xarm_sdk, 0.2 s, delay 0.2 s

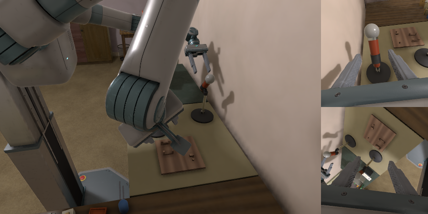R 398 -343 1142, 27 58 -77, -85 -24 -47, 72. L 740 197 1045, 1 -85 -53, -100 -2 1, 70. Base. Camera 320 -722 1494, 16 80 -58, 98 -20 0
right.set_servo_cartesian([398.3, -342.9, 1141.7, -148.8, 25.2, -59.9])
right.set_gripper_position(475)
left.set_servo_cartesian([739.9, 197.4, 1044.7, 178.6, -57.7, -87.5])
left.set_gripper_position(463)
base.move(0.0, 0.0, 0.0)

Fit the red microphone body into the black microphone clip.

right.set_servo_cartesian([398.4, -343.1, 1141.3, -148.7, 25.3, -59.9])
left.set_servo_cartesian([739.6, 204.2, 1050.4, 178.4, -57.7, -87.5])
base.move(0.0, 0.1, 0.0)
